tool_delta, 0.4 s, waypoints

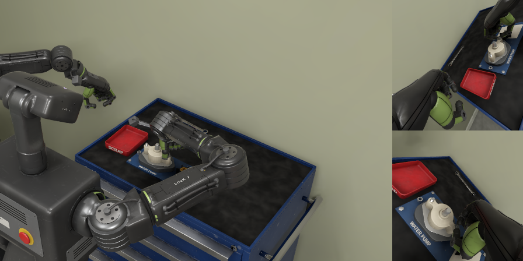R -26 1090 1340, 0 100 -1, 28 1 96, 1, tips 18 35 106, 18 59 107, 7 43 67, -10 41 59, -21 40 54. L -266 1008 1477, 0 100 -1, -91 0 -41, 11, tips 18 -29 106, 18 -65 108, 7 -44 74, -10 -40 66, -21 -39 59. Base. Camera 2111, 3 59 81, 100 -6 0

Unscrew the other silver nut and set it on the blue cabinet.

R501501503500500425499t500510495i502490495m500501497r500501497l500501497 L500500500500500500501t500500500i500500500m500500500r500499500l500500500 B500500500
